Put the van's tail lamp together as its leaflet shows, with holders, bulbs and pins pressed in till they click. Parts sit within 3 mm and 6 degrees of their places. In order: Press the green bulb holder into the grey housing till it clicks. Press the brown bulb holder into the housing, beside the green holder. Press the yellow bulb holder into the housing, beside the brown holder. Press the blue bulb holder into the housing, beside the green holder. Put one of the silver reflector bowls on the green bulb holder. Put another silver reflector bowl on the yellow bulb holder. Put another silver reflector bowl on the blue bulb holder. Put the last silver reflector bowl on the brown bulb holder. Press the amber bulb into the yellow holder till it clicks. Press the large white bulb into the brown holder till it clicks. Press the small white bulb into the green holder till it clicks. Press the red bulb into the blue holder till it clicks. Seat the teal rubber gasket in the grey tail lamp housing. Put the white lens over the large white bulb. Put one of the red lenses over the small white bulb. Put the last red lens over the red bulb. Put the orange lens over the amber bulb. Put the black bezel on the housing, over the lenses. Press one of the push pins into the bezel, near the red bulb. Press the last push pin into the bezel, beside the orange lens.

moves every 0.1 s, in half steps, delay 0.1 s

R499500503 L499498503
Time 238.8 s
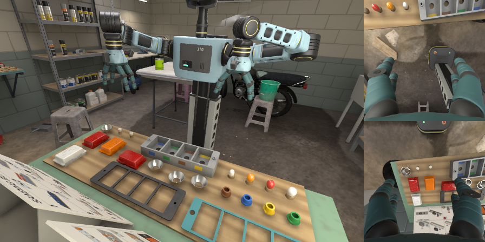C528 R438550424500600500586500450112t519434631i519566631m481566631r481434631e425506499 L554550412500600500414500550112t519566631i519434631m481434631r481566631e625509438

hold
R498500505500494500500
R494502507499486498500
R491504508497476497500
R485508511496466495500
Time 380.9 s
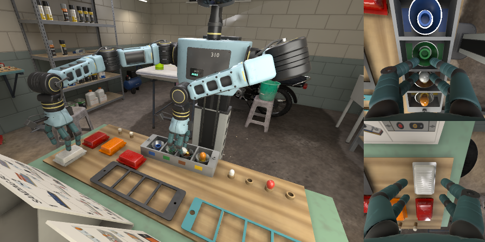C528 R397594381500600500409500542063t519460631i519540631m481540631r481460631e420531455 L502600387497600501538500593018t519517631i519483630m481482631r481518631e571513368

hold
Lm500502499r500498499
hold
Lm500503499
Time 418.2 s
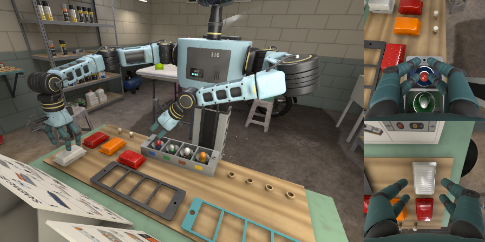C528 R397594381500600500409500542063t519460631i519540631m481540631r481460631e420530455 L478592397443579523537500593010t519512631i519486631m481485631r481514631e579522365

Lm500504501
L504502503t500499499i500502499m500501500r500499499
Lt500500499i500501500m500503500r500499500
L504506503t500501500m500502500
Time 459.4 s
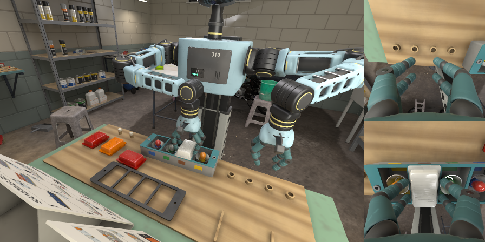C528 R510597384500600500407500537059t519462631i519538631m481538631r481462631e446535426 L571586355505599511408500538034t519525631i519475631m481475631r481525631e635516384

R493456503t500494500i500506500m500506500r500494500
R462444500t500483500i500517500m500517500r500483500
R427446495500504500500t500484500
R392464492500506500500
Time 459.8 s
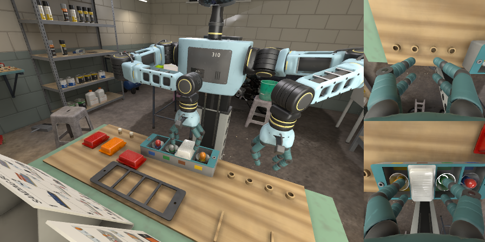C528 R507590384500600500407500537079t519451631i519547632m481547631r481453632e445533427 L571586355505599511408500538034t519525631i519475631m481475631r481525631e635516384

R373480489500508500500m500505500
R367492490500508500500
R366494488500508500500
R366496488501508502500i500501500r500499500
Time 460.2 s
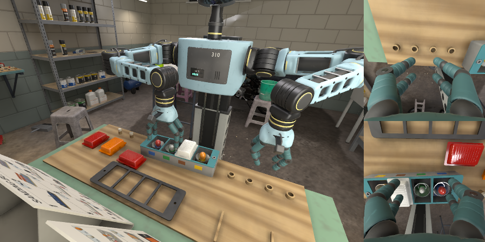C528 R486587382501600500409501541093t519445631i519554631m481555631r481446631e434530435 L571586355505599511408500538034t519525631i519475631m481475631r481525631e635516384

R367496490501508502500
R377500492
R393502493498506501500
R425512496
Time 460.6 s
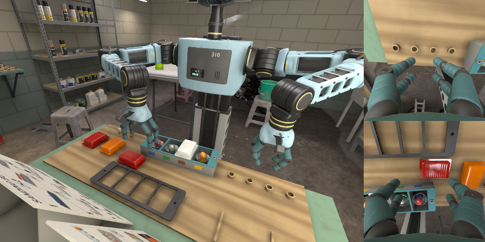C528 R467586380500600500410500544093t519445631i519555631m481555631r481445631e426529444 L571586355505599511408500538034t519525631i519475631m481475631r481525631e635516384

R454518497
R480516500
R492508502501500502500
hold
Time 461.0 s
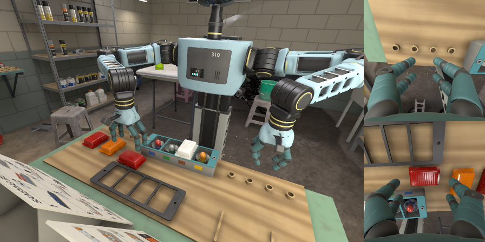C528 R457589379500600500411500546093t519445631i519555631m481555631r481445631e423530448 L571586355505599511408500538034t519525631i519475631m481475631r481525631e635516384

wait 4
R501498502
hold
hold
R501500502
hold
hold
R501522502
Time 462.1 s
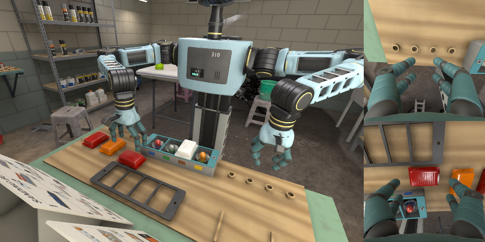C528 R457589379500600500411500546093t519445631i519555631m481555631r481445631e423530448 L571586355505599511408500538034t519525631i519475631m481475631r481525631e635516384

R501546502
R501572502
R499582503
R499574503
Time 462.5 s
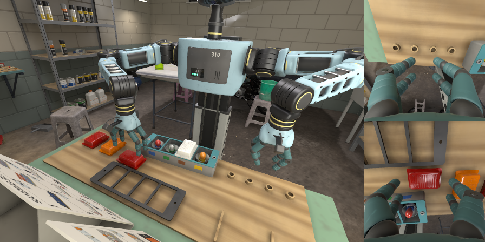C528 R457595379500600500411500546093t519445631i519555631m481555631r481445631e424533447 L571586355505599511408500538034t519525631i519475631m481475631r481525631e635516384

R500556504498498501500
R502532504
hold
hold
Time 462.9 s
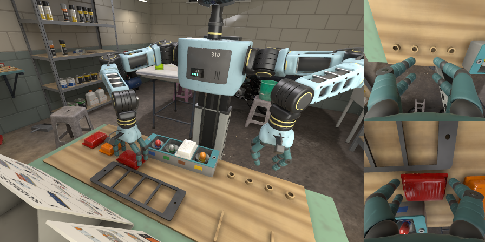C528 R457606379500600500411500545093t519445631i519555631m481555631r481445631e425537447 L571586355505599511408500538034t519525631i519475631m481475631r481525631e635516384

R499500503t500506500i500496500m500495500r500504500
hold
Rt500506500i500496500r500504500
Rt500504500i500496500m500495500r500505500
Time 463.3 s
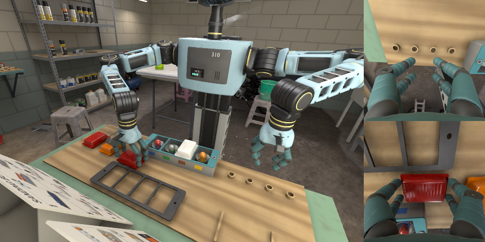C528 R457606379500600500411500545087t519450631i519553631m481552631r481447631e425537447 L571586355505599511408500538034t519525631i519475631m481475631r481525631e635516384

Ri500495500m500495500
Ri500499500m500499500r500501500
Rt500505501i500494501m500494501r500505501
Rt500509501i500489501m500489501r500511501
Rt500511500i500486500m500486500r500514500
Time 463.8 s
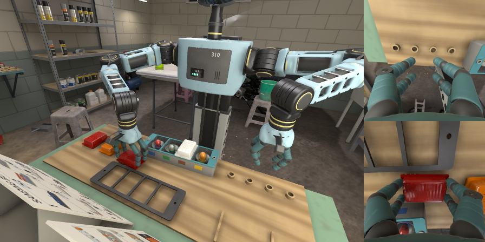C528 R457606379500600500411500545079t519453631i519549631m481548631r481452631e425537447 L571586355505599511408500538034t519525631i519475631m481475631r481525631e635516384

Ri500487500r500512500
Rt500509500
Rt500508500i500489500m500488500r500509500
Rt500506500i500491500m500491500r500507500
Rt500505500i500492500m500492500r500505500
Ri500493500m500493500r500504500
R499488503t500504500i500495500m500494500r500504500
R499466503r500503500
R501434502t500504500m500495500
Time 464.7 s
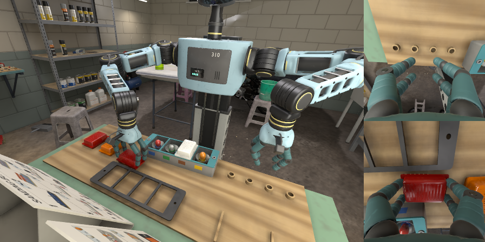C528 R457605379500600500411500545078t519454631i519548631m481548631r481453631e425537447 L571586355505599511408500538034t519525631i519475631m481475631r481525631e635516384

R501404502i500495501m500495501
R509394505500494500500i500496501m500496501
R520406508502482499500t500503501r500502501
R533430513502466499500t500503500m500495500r500503500
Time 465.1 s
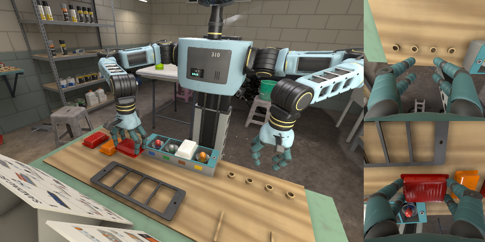C528 R458591379500600499410500544078t519454631i519549631m481548631r481453631e424532448 L571586355505599511408500538034t519525631i519475631m481475631r481525631e635516384

R540458514502450499500t500505500i500493500m500493500r500505500
R545478516500440500500t500508500i500488500m500488500r500510500e508484485
R548490517500434500500t500509500m500487500r500511500
R551496518500432500500t500507500i500490500m500490500r500508500
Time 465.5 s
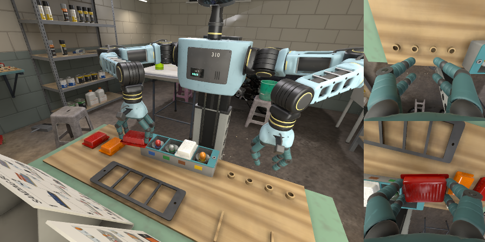C528 R465584381500600500401500516077t519454631i519548631m481547631r481453631e424528447 L571586355505599511408500538034t519525631i519475631m481475631r481525631e635516384

R553500519502432499500t500506500i500493500m500492500r500506500
R553502519502434499500t500504500i500495500m500495500r500504500
R553502519500434500500t500503500i500496500m500496500r500502500
R553500519500434500500i500497500m500497500r500501500
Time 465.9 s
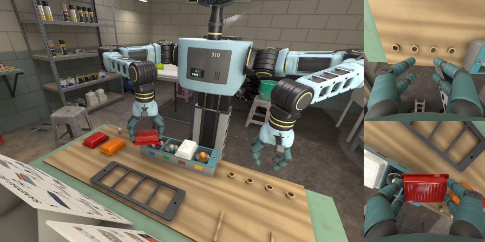C528 R472584383500600500402500482078t519454631i519548631m481548631r481453631e426528444 L571586355505599511408500538034t519525631i519475631m481475631r481525631e635516384

R553500519500432500500t500502500i500498500r500501500
R553500519500434500500m500498501r500501501
R553502519499434498500
R551502520501434497500i500497501
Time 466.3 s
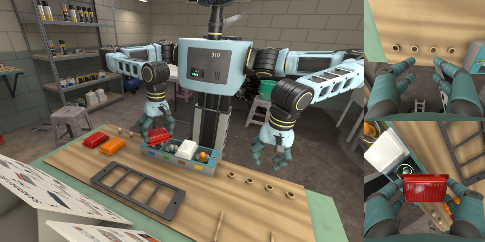C528 R483584386499600500419499441079t519454631i519549631m481548631r481452631e428528441 L571586355505599511408500538034t519525631i519475631m481475631r481525631e635516384

R549502519502432499500t500504500i500494501m500494500r500504500
R546502518500434500500t500506500i500491501m500491500r500507500
R543504515500438500500t500507500i500489500m500489500r500509500
R536508514499452498500i500491500m500491500r500507500
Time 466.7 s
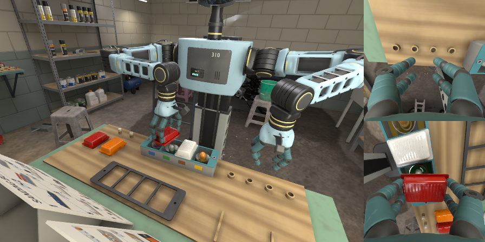C528 R491584389499600500448500415078t519454631i519548631m481547631r481453632e431528437 L571586355505599511408500538034t519525631i519475631m481475631r481525631e635516384

R526516512t500505500i500493500m500493500r500505500
R515518508t500504500i500495500m500495500r500503500
Rt500503500i500497500m500497500r500502500
R502504504500500500500t500502500i500498500m500498500r500501500
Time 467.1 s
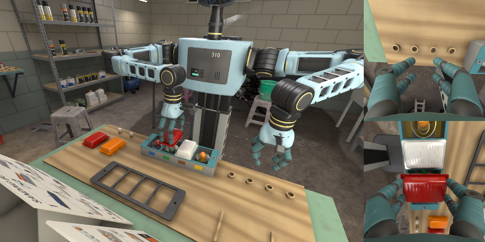C528 R495587390500600500462500407078t519454631i519548631m481548631r481453631e433529435 L571586355505599511408500538034t519525631i519475631m481475631r481525631e635516384

Rr500501500
Ri500499500m500498500r500499500
hold
Rr500501500
Rt500502501i500497501
Rr500502500
Rm500497501
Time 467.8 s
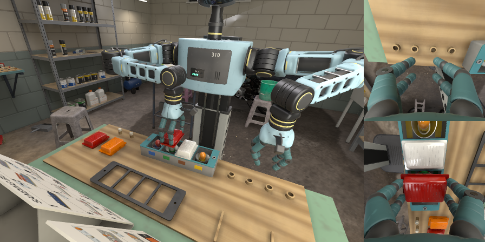C528 R495587390500600500462500407079t519454631i519549631m481548631r481452631e433530435 L571586355505599511408500538034t519525631i519475631m481475631r481525631e635516384

Rt500505500i500493501m500493501r500506501
Rt500509500i500488501m500487501r500511501
R499502503499498498500t500510500i500486500m500486500r500512500
R497518504499498489500t500509500i500487500m500487500
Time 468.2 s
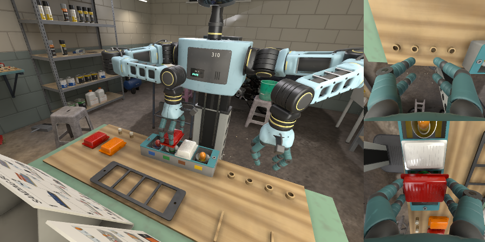C528 R495587390500600500462500407078t519454631i519548632m481547631r481453632e433530435 L571586355505599511408500538034t519525631i519475631m481475631r481525631e635516384

R498534505500496482500t500508500i500489500m500489500r500510500
R495538504500496480500t500507500i500491500m500490500r500508500
R495530504499498485500t500506500i500492500m500492500r500506500
R495520503500500491500t500505500i500493500m500493500r500505500
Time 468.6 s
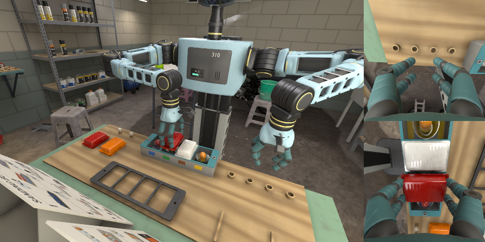C528 R495592391507600500464503407077t519454631i519548632m481547631r481454632e431533438 L571586355505599511408500538034t519525631i519475631m481475631r481525631e635516384

R496512500500500496500i500494500m500494500
R493506499t500504500r500504500
R493504499i500495500m500495500r500503500
R496504502497500508500t500503500
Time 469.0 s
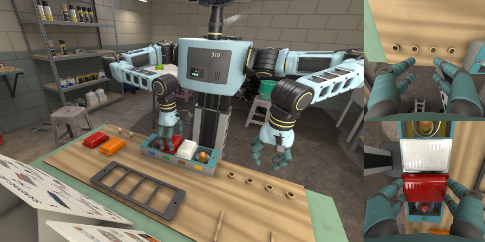C528 R495595390511599500464504407078t519454631i519548631m481548631r481453631e430535440 L571586355505599511408500538034t519525631i519475631m481475631r481525631e635516384

R502508504495500518500i500496500m500496500r500502500
R504508505495500518500i500497501
R506510504497500512500m500498501
hold
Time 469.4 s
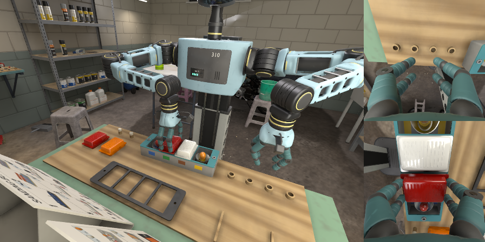C528 R495596390505600499464500407078t519454631i519548631m481547631r481452631e432534438 L571586355505599511408500538034t519525631i519475631m481475631r481525631e635516384

R502504504499500503500m500496500
Rt500505500i500494500m500493500r500505500
Rt500506500i500492500m500492500r500506500
Rr500506501
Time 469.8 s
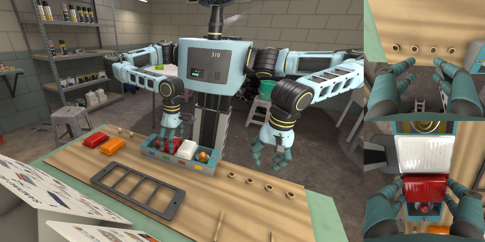C528 R495597390502600498464499407078t519454631i519548632m481548631r481453631e433534437 L571586355505599511408500538034t519525631i519475631m481475631r481525631e635516384

Rt500504501i500495501m500495501r500503501
Rt500502501i500497501m500497501r500502501
Rt500502500i500498500m500498500r500501500
Rt500501500i500499500m500499500r500501500
Rt500499500i500501500m500501500r500499500
Rt500497500i500503500m500503500r500497500
Rt500495500i500505500m500505500r500495500
Rt500493500i500505500m500505500r500495500
Rt500496500i500501500m500502500
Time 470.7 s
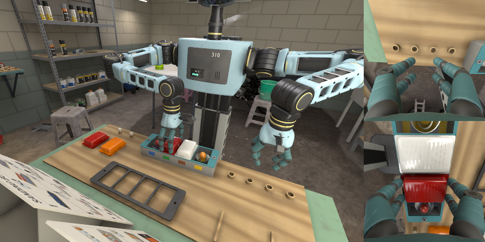C528 R495597391502600498464499407086t519450631i519552632m481552631r481449631e433534437 L571586355505599511408500538034t519525631i519475631m481475631r481525631e635516384

hold
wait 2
R497476504
R491454504t500498500i500502500m500502500r500498500
R462442509
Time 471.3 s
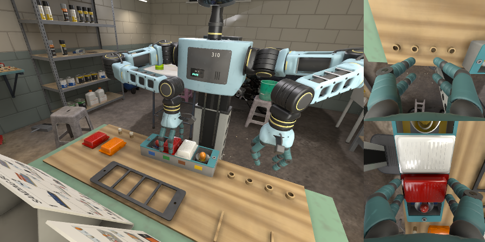C528 R495597391502600498464499407089t519447631i519553632m481553631r481447632e432534437 L571586355505599511408500538034t519525631i519475631m481475631r481525631e635516384

R428446516500502500500
R395466526
R375482531501504502500
R367496532
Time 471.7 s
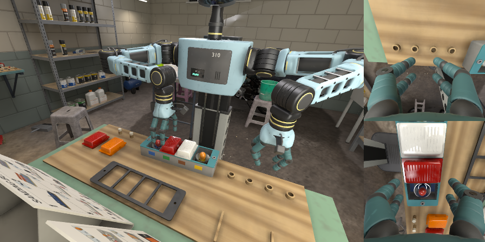C528 R486587392502600498464499407093t519445631i519554632m481555631r481446632e426530444 L571586355505599511408500538034t519525631i519475631m481475631r481525631e635516384

R364500531503504501500
R364502531e461486594
R364502531504504503500
R364502531
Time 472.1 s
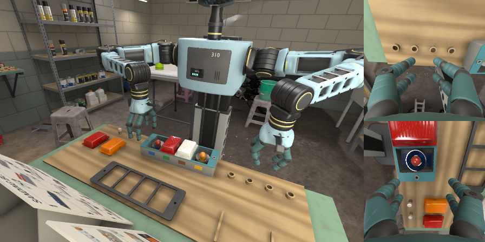C528 R463587397502600498462499408093t519445631i519555632m481555631r481445632e417528460 L571586355505599511408500538034t519525631i519475631m481475631r481525631e635516384

R364502531502504504500
R364502531501504502500
R364502531501504502500
R364502531501504502500
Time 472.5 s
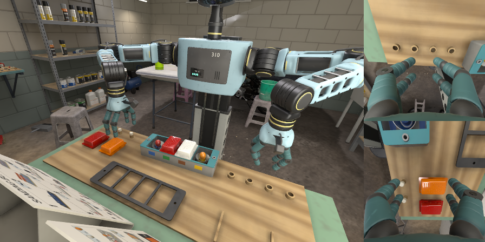C528 R443587401501600499460500408093t519445631i519555632m481555631r481445632e414527475 L571586355505599511408500538034t519525631i519475631m481475631r481525631e635516384

R369504531502504504500
R382514527
R403524524
R436532515501502502500
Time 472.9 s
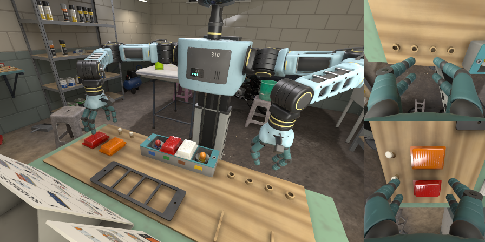C528 R421588406501600500458500409093t519445631i519555632m481555631r481445632e413527483 L571586355505599511408500538034t519525631i519475631m481475631r481525631e635516384

R469534508
R491524504
hold
hold
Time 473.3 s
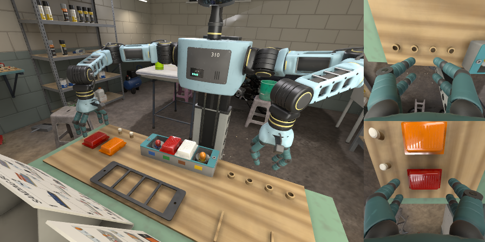C528 R410594409501600500457501410093t519445631i519555632m481555631r481445632e413528485 L571586355505599511408500538034t519525631i519475631m481475631r481525631e635516384

hold
R501500502
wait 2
R499516503
R499532503
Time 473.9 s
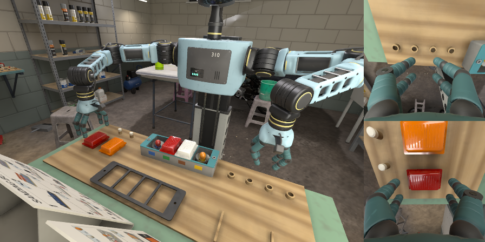C528 R410594409500600500457500410093t519445631i519555632m481555631r481445632e413528485 L571586355505599511408500538034t519525631i519475631m481475631r481525631e635516384

R497550504
R499556503
R499548503
R501536502
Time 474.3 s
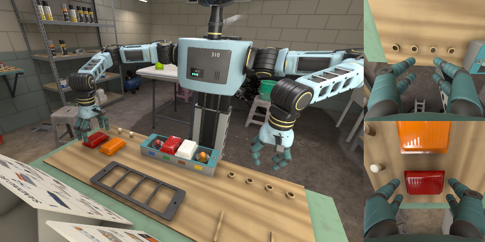C528 R409601409500600500457501410093t519445631i519555632m481555631r481445632e413530484 L571586355505599511408500538034t519525631i519475631m481475631r481525631e635516384

R501520502
hold
R501502502
Rt500505500i500496500m500496500r500504500
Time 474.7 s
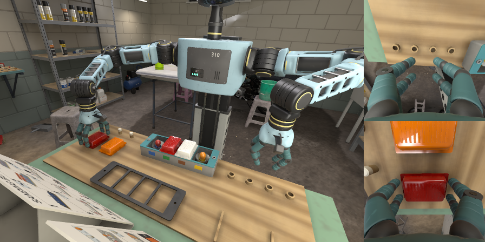C528 R409606409500600500457500410093t519445631i519555632m481555631r481445632e413532483 L571586355505599511408500538034t519525631i519475631m481475631r481525631e635516384

Ri500492500
Rt500505500i500497500m500496500
Rt500505500i500497500m500496500r500504500
Ri500497500m500496500
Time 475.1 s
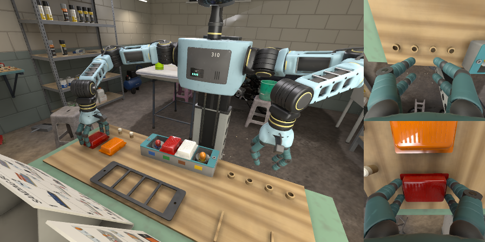C528 R409606409500600500457500410083t519450631i519550632m481552631r481449632e413532483 L571586355505599511408500538034t519525631i519475631m481475631r481525631e635516384

Rm500496500r500504500
Ri500499500m500498500r500501500
Rt500505500i500494500m500494500r500506500
Rt500509500i500488500m500488500r500512500
Rt500510500i500487500m500487500r500513500
Rm500488501r500511501
Rt500506501i500491501m500491501r500507501
Rt500504501i500494501m500494501r500505501
Ri500495500m500495500r500503500
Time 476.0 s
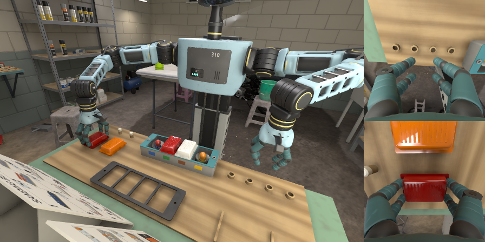C528 R409606409500600500457500410077t519454631i519548631m481547631r481454632e413532483 L571586355505599511408500538034t519525631i519475631m481475631r481525631e635516384

Rt500506500i500491500m500492500r500507500
Rt500508500i500488500m500488500r500511500
Ri500487500
R501488502t500508500
R501466502i500489501
R501436502t500507500i500490501m500490501r500509501e498478510
R503406501r500508500e498472510
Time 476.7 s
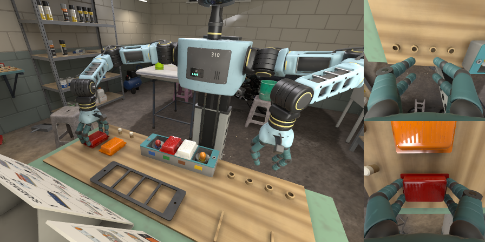C528 R409605409500600500457500410077t519454631i519547631m481547631r481454632e413531483 L571586355505599511408500538034t519525631i519475631m481475631r481525631e635516384

R519394498t500506500i500491500m500491500e498470505
R544400495t500507500i500489500m500490500
R574424489500498500500
R603456484
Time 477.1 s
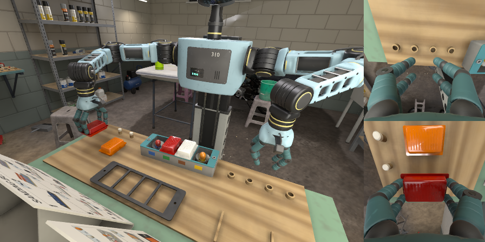C528 R412589408500600500457500410077t519454631i519548632m481547631r481454632e413526485 L571586355505599511408500538034t519525631i519475631m481475631r481525631e635516384

R621482480500496500500t500506500i500491500
R629496478m500492500r500507500
R632502479502496499500i500492500
R632502479t500505500r500506500e509502429
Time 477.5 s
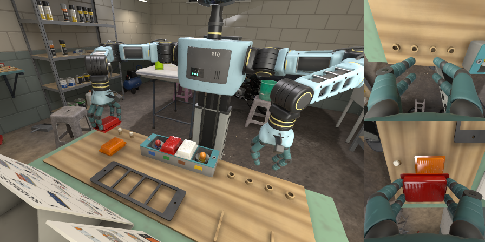C528 R427583406499600499458499409077t519454631i519548631m481547631r481453631e413526480 L571586355505599511408500538034t519525631i519475631m481475631r481525631e635516384

R632502479501496497500i500493501m500493501e511500426
R632502479i500494501m500494501r500505501
R632502479499496498500t500504501m500495501r500504501
R632500479t500504500
